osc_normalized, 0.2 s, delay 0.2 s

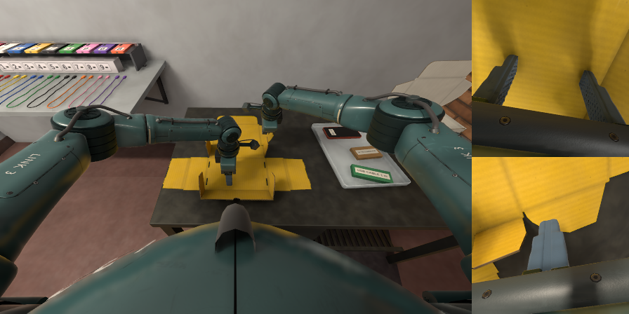R 648 -120 69, 33 -1 -94, 94 -2 33, 0. L 476 21 15, 0 0 -100, -100 2 0, 72. Base. Head 0 50. Camera 103 0 543, 65 0 -76, 0 -100 0

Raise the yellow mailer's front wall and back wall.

[0.000, 0.000, 0.000, 0.000, 0.000, 0.000, 1.00, 0.000, 0.000, 0.000, 0.000, 0.000, 0.000, -0.31, 0.000, 0.000, 0.000, 0.000, 0.000]
